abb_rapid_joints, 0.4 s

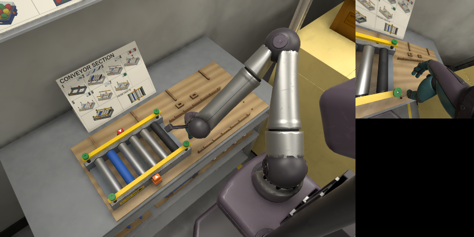R joints 38 58 63 132 66 -73 -46, 433 37 186, 0 0 -100, 83 -56 0, 44, tips 15 17 124, 24 76 125, 6 77 126, -10 41 66, -21 39 59. Torso joints 877. Base. Camera 8 417 1130, 44 -33 -83, -61 -79 -1
MoveAbsJ [37.7,58.4,63.5,132.0,65.7,-72.7,-46.1], vmax, fine, tool0;
g_MoveTo 44.0;
Set_thumb [15.2,17.4,124.3];
Set_index [23.8,76.4,125.3];
Set_middle [6.0,76.5,125.7];
Set_ring [-10.0,40.7,65.7];
Set_little [-21.1,39.2,59.4];
Set_torso [876.6];
Set_base [0.0,0.0,0.0];

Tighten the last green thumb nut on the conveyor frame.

MoveAbsJ [61.0,50.3,65.6,128.9,61.7,-44.5,-78.7], vmax, fine, tool0;
g_MoveTo 54.6;
Set_thumb [15.1,11.9,124.3];
Set_index [23.8,81.9,125.2];
Set_middle [6.0,82.0,125.7];
Set_ring [-10.1,40.7,65.3];
Set_little [-20.6,39.0,59.5];
Set_base [-0.1,0.0,0.0];
